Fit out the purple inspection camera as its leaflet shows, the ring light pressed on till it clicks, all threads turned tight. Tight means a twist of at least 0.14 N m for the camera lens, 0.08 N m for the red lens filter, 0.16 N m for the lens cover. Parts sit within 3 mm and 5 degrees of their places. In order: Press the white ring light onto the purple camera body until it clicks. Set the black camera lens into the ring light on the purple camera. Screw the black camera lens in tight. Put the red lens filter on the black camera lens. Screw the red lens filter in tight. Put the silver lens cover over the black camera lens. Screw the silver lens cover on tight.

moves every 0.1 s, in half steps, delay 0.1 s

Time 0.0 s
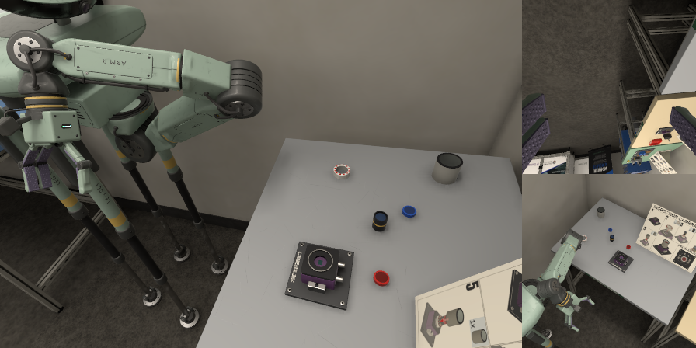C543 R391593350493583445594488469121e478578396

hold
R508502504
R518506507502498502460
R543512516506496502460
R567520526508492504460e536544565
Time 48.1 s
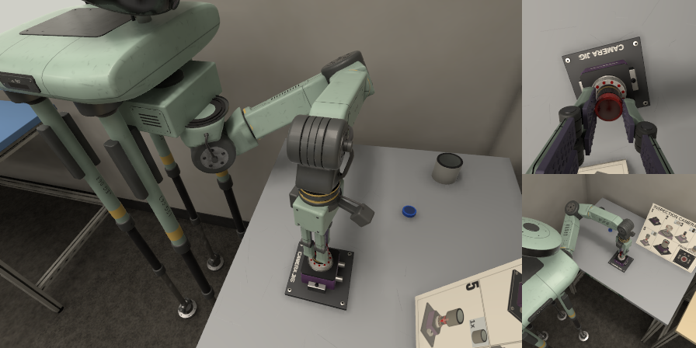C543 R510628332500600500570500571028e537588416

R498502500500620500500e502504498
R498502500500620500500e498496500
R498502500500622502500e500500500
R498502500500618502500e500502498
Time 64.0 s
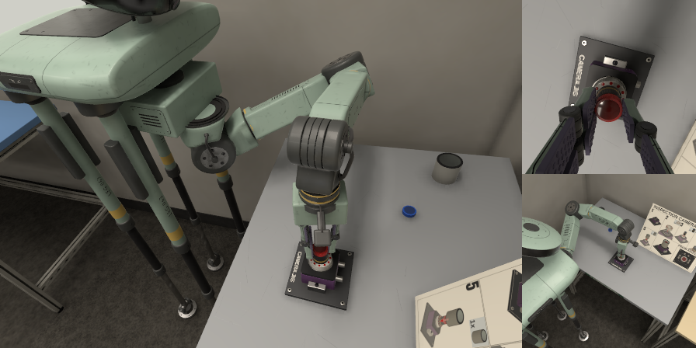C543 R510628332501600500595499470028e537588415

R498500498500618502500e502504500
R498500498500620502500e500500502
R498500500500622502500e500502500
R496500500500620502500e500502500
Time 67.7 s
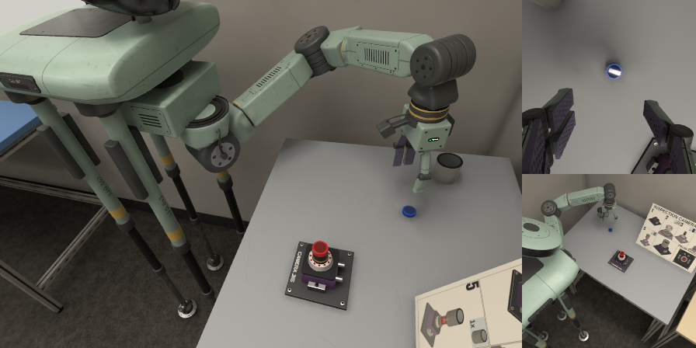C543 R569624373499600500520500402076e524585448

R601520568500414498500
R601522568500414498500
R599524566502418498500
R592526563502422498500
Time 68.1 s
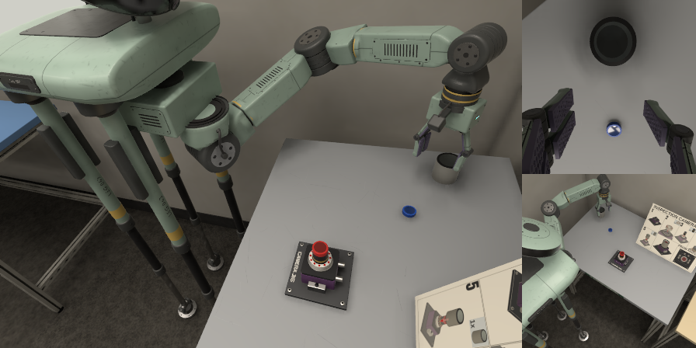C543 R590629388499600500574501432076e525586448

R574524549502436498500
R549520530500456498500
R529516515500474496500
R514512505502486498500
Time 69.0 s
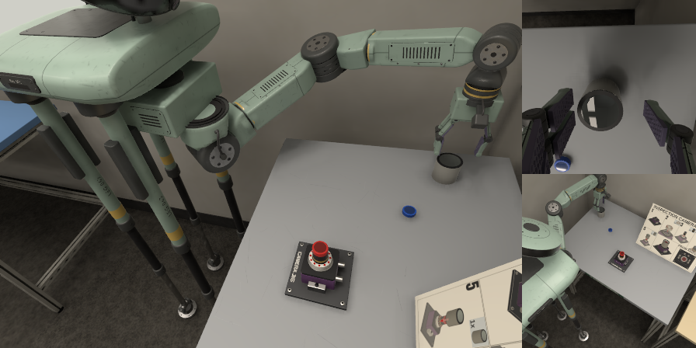C543 R602634396499600500594501465076e528588445

R473506485
R478512489
R490520494
R498532498
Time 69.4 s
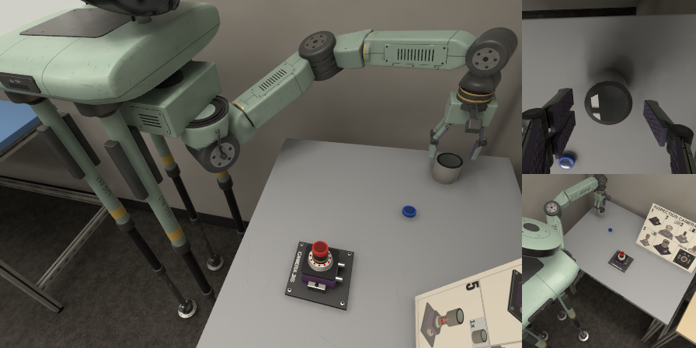C543 R598636394500600501594500465076e526588447

R498540500
R500536500
R500530500
R500522500
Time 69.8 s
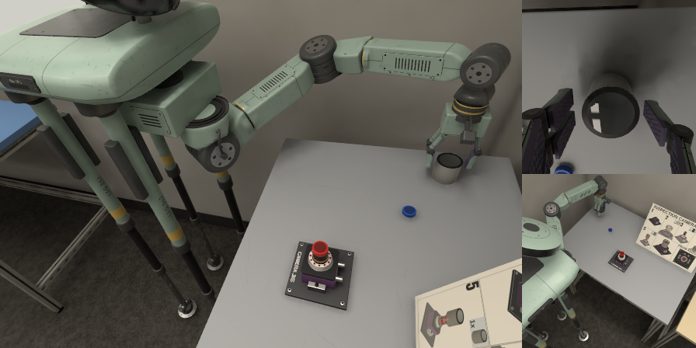C543 R598643394500600500594501465076e527592448

R500516502500500500494
R500510500
R500506500498500500473
hold
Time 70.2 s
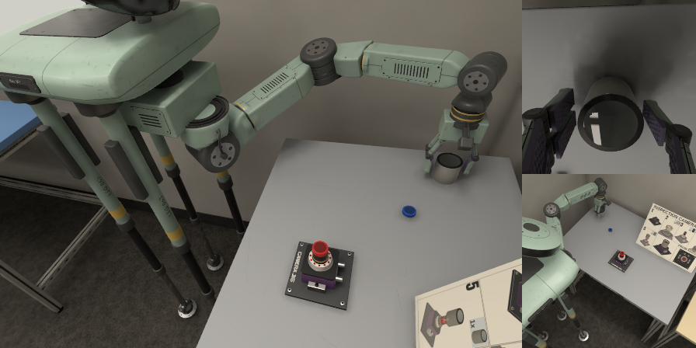C543 R598646394500600500594501465068e527593449

hold
hold
hold
R500500500500498500491
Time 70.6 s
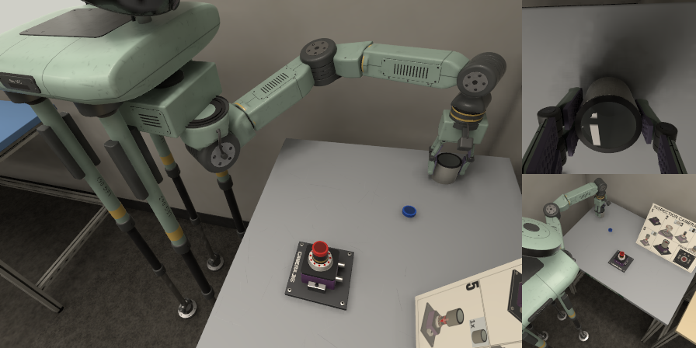C543 R598647394499600500594500465056e527593449

hold
hold
R500492500
R498480498500498500500
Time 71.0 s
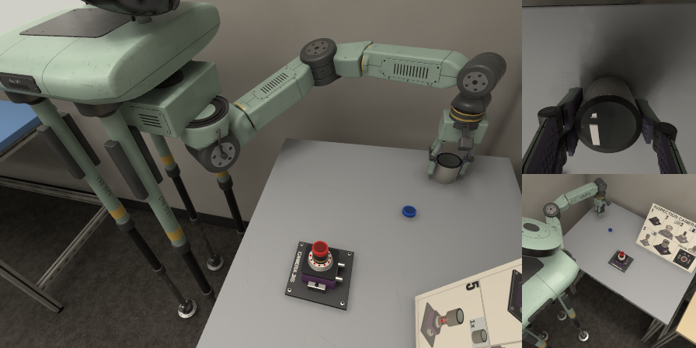C543 R598647394499600500594500465056e527593449

R488466490500488500500
R473454481502470500500
R444448460502444500500
R418446441500422500500
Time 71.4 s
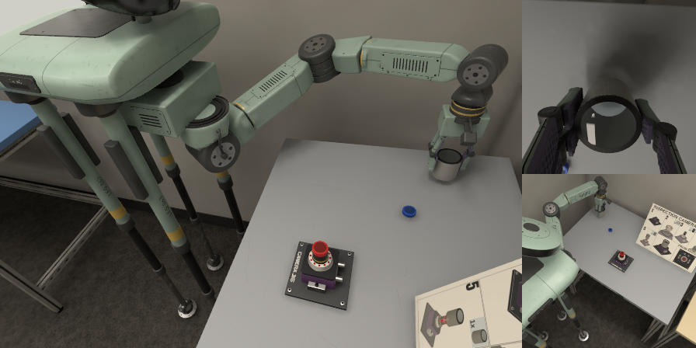C543 R594639391500600500598500481056e524587449

R403452432500412500500e468434499
R397456428500406502500e476450497
R395458426498406502500e484464493
R397462428498408502500e492478490
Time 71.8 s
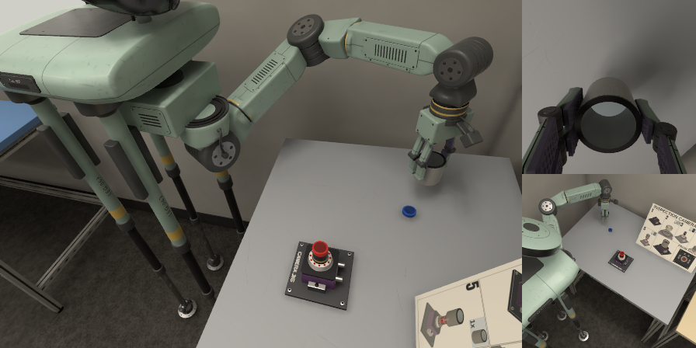C543 R573629377501600501590499543056e519576449

R395462426500406502500e499484484
R395466426500408502500e511494478
R395468426500408502500e511486470
R393468424500406502500e513484462
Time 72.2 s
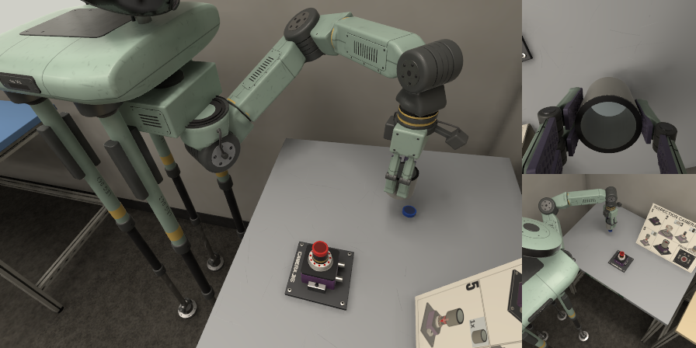C543 R551621361500600500543499590056e520572444

R395472426500408502500e516488453
R393474422498406500500e522492445
R395480424500406500500e522492437
R395486426500408502500e525498427
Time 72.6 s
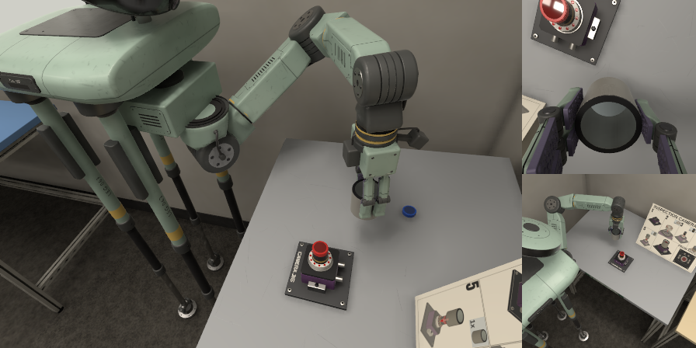C543 R529616346501600500477500597056e523569433

R403500432500414502500e533514425
R426524447498430502500e532522439
R453544466498450502500e521518463
R477556485e523536481
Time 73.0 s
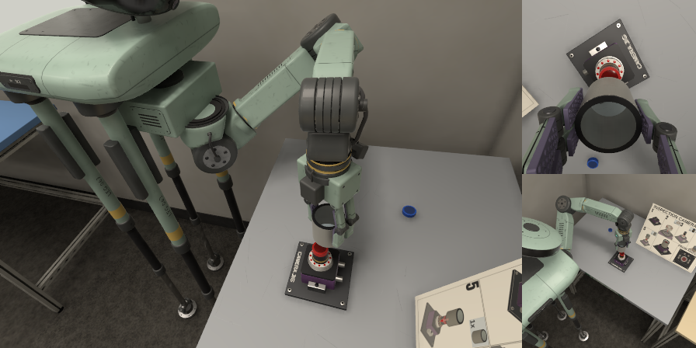C543 R511618333500600500428500570056e529572420

R494552496500494500500e528550491
R502538500e520538497
R502520500e510518500
Re504506502
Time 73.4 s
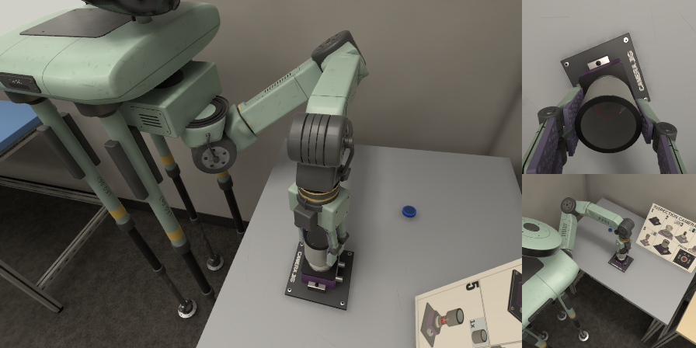C543 R509627332500600500424500565056e533579418

R500502500
hold
hold
R500500500
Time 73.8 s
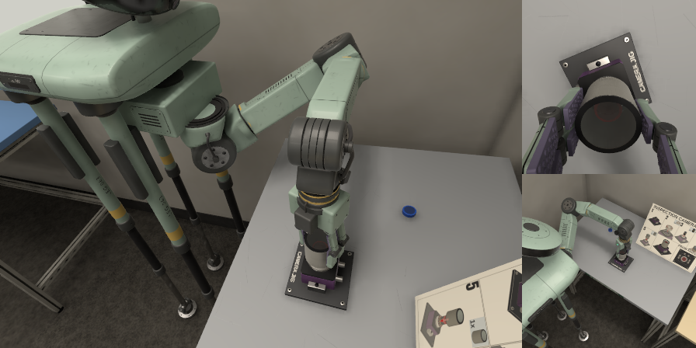C543 R509628332500600500424500565056e533579418

R500504500
R500508500
R500510500
R500510500
R500512500
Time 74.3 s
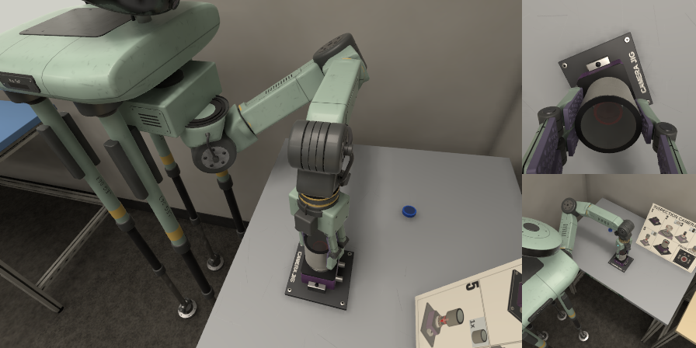C543 R509630332500600500424500565056e533580418

R500512500
R500512500
R500510500
R500508500
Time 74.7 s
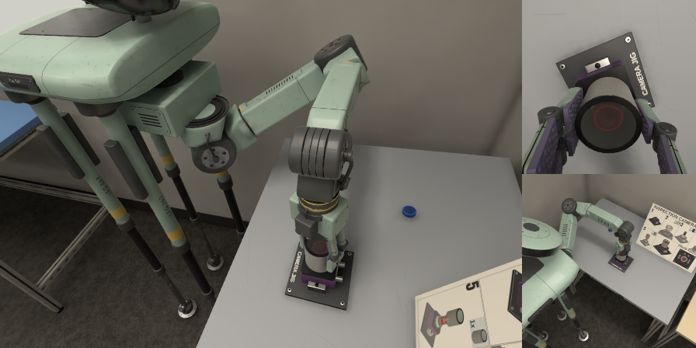C543 R509632332500600500424500565056e534581418

R498504500
hold
hold
R498504500500548500500
R498504500500596500500
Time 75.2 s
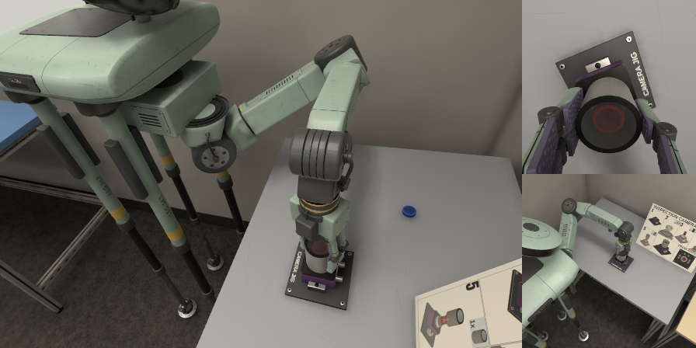C543 R509633332500600500426500567056e534583418

R498504500500618502500e525562485
R498504500500622502500e518544489
R498504500500622502500e510526494
R498504500500622502500e502506500
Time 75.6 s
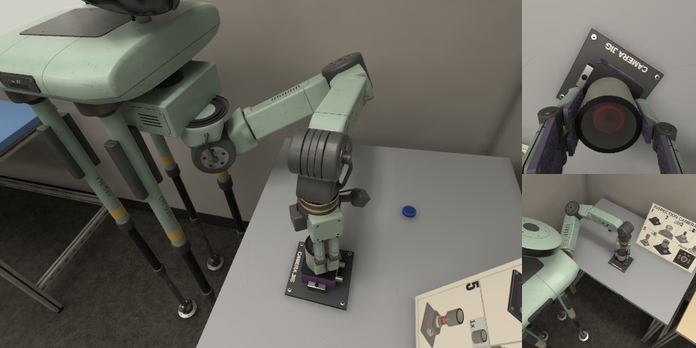C543 R509633332500600500502500600056e538591416

R498504498500618502500e502506500
R498504498500620502500e500500500
R498504498500622502500e500500500
R498504498500622502500e502506500
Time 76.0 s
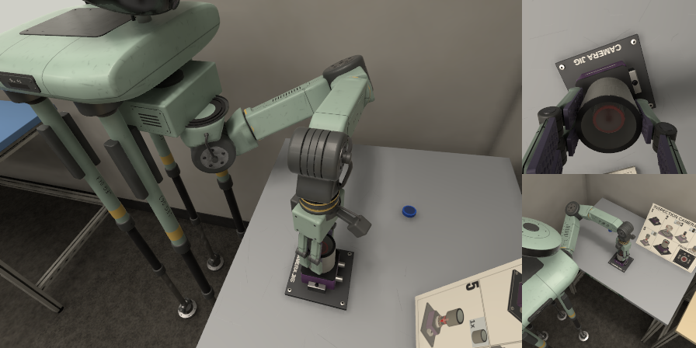C543 R510633332500600500577500563056e537591416

R496504498500620502500e500500500
R496504498500620502500e502506498
R496504498500622502500e500500500
R496504498500620502500e502506498
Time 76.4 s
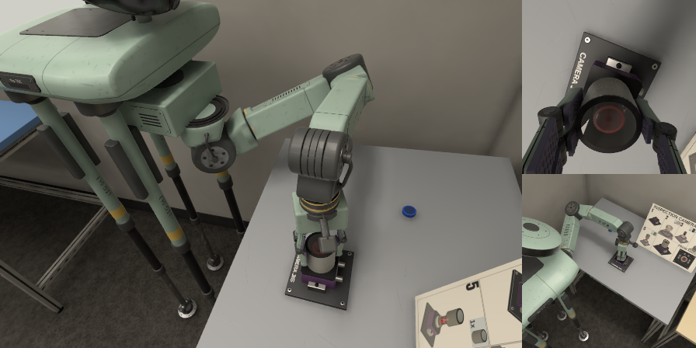C543 R510633332501600500598499482056e538591416

R496504498500624502500e500500498
R494504498500622502500e498494502
R494504498500622502500e500500498
R494504498502620502500e500498498
